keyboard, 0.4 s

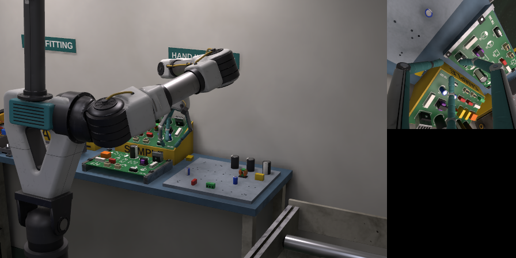R -90 700 2064, -22 97 13, -94 -25 22, 42, tips 0 -27 199, 24 14 199, -24 14 199. Base. Camera 1604, 0 30 95, 100 0 0

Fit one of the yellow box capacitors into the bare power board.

> d44 f18 w24 k2 e22 j17
